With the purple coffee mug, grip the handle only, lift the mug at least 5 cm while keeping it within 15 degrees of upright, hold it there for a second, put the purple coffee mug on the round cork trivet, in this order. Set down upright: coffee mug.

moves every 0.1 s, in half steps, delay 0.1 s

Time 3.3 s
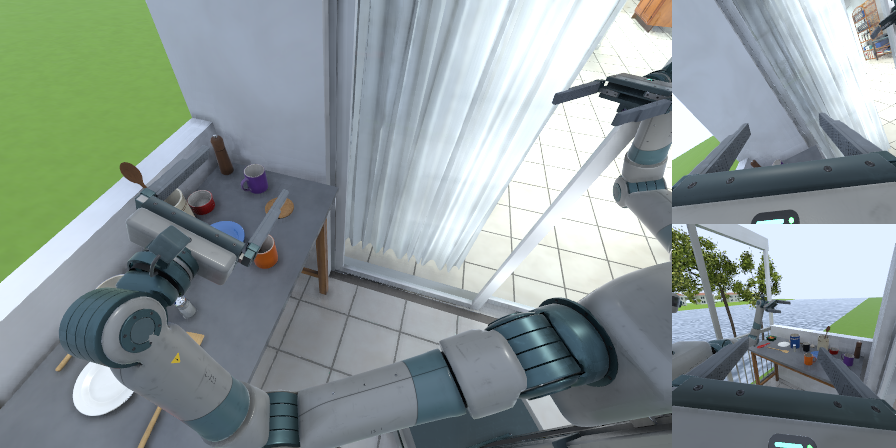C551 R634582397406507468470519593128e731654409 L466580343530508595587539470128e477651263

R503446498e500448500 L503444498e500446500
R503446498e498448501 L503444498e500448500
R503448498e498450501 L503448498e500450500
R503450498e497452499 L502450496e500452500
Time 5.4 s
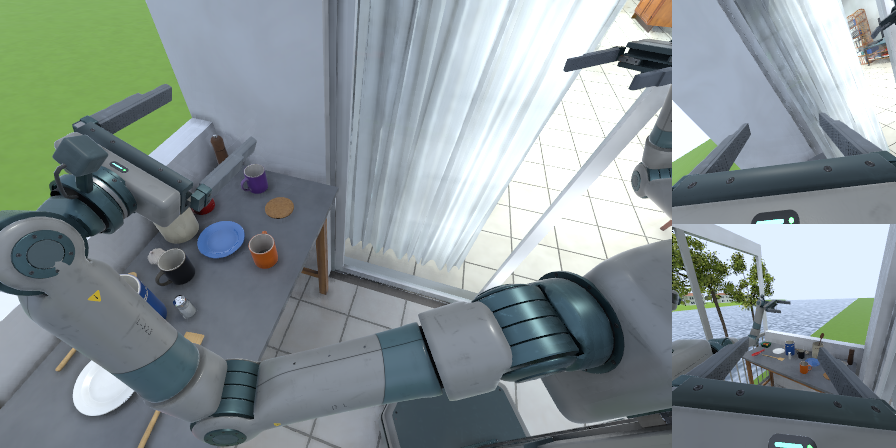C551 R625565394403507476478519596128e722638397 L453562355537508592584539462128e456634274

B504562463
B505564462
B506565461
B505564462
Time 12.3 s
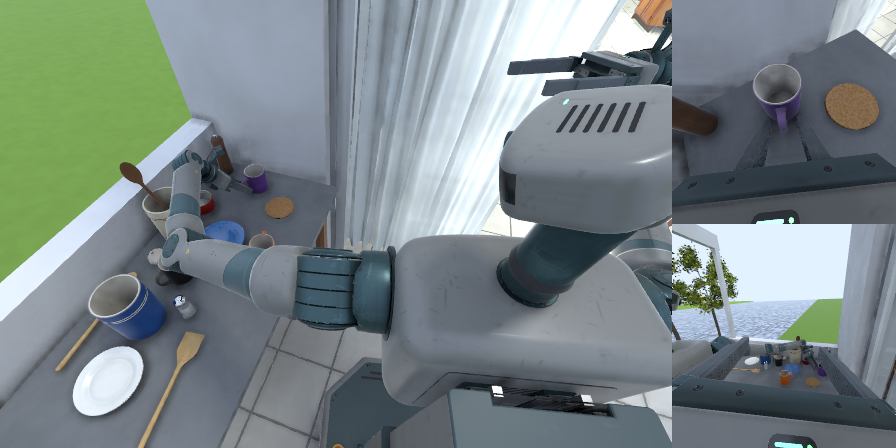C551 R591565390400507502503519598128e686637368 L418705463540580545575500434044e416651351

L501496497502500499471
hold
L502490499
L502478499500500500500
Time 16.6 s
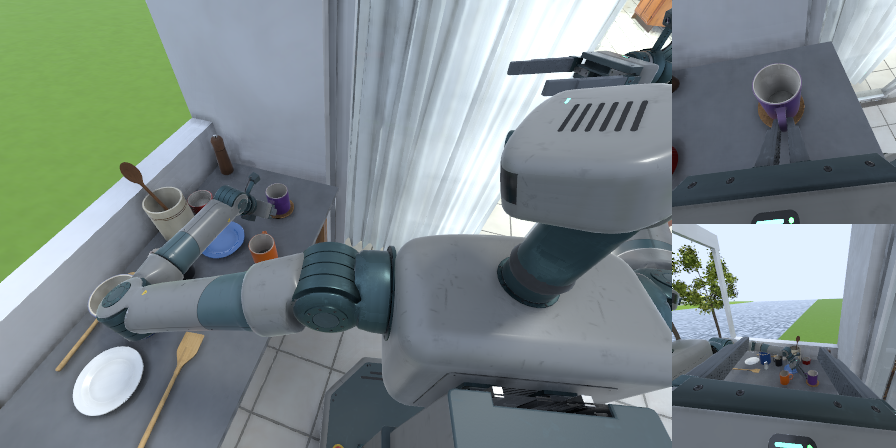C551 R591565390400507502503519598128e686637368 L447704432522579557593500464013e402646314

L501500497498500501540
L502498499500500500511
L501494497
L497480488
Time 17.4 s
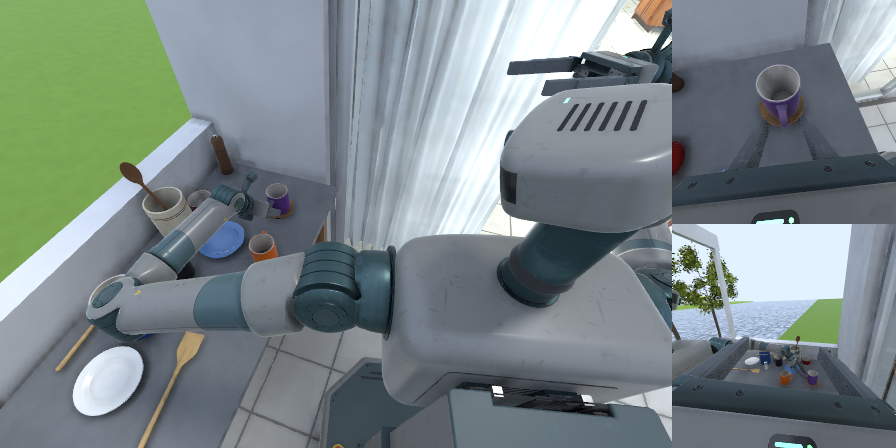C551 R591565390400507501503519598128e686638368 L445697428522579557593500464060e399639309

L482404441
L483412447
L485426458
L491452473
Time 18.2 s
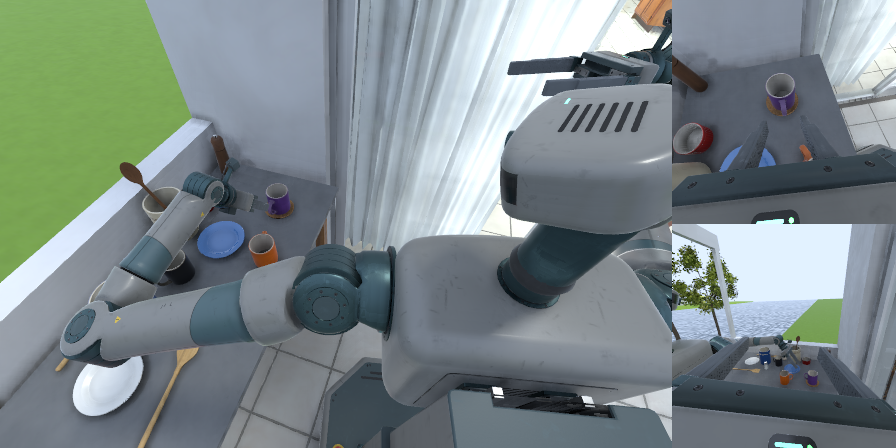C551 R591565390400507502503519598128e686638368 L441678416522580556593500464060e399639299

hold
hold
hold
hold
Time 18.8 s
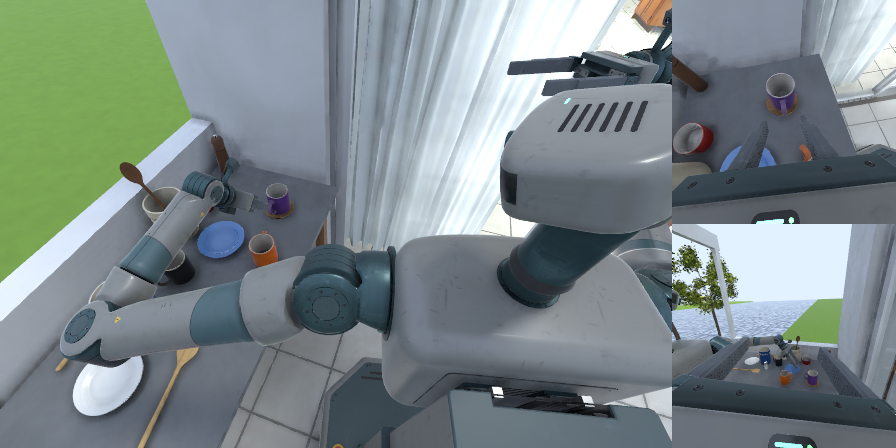C551 R591565390400507502503519598128e686637368 L441678416522580556593500464060e399639299

done
